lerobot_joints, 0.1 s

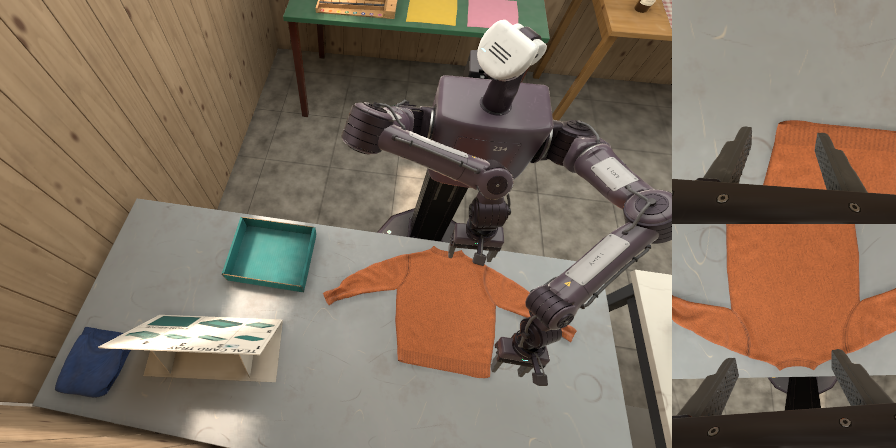R joints 134 20 -106 113 -66 34 7, 392 -1 313, 5 10 -99, 2 -100 -10, 88. L joints 112 20 -128 79 -55 11 -29, 640 143 165, 29 0 -96, 1 -100 0, 59. Torso joints 717. Base. Camera 840 -258 1231, -46 -11 -88, -18 98 -3
{"right_j1.pos": 133.9, "right_j2.pos": 19.5, "right_j3.pos": -105.8, "right_j4.pos": 113.3, "right_j5.pos": -66.4, "right_j6.pos": 34.1, "right_j7.pos": 6.7, "right_grip.pos": 80, "left_j1.pos": 112.1, "left_j2.pos": 20.5, "left_j3.pos": -127.8, "left_j4.pos": 78.6, "left_j5.pos": -55.0, "left_j6.pos": 11.1, "left_j7.pos": -29.2, "left_grip.pos": 54, "t1.pos": 717.5, "forward.pos": 0.0, "left.pos": 0.0, "turn_left.pos": 0.0}

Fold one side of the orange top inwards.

{"right_j1.pos": 131.8, "right_j2.pos": 14.5, "right_j3.pos": -104.3, "right_j4.pos": 113.0, "right_j5.pos": -64.8, "right_j6.pos": 32.0, "right_j7.pos": 12.1, "right_grip.pos": 74, "left_j1.pos": 110.6, "left_j2.pos": 20.1, "left_j3.pos": -128.0, "left_j4.pos": 77.4, "left_j5.pos": -54.6, "left_j6.pos": 11.9, "left_j7.pos": -29.6, "left_grip.pos": 49, "t1.pos": 717.6, "forward.pos": 0.0, "left.pos": 0.0, "turn_left.pos": 0.0}
